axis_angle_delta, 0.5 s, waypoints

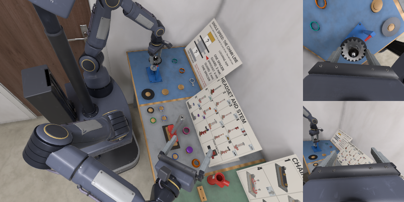R 252 -439 456, 85 53 -10, 51 -75 43, 110. L 450 199 142, 4 -6 -100, -87 -50 0, 76. Base. Camera 32 -515 995, 27 43 -86, 92 -39 9

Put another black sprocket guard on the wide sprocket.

right position: 0.0 0.0 0.0; rotation: -0.83 -0.55 0.03 0.1
left position: -0.1 0.0 0.3; gripper: 10.4
base: 0.0 0.0 0.0
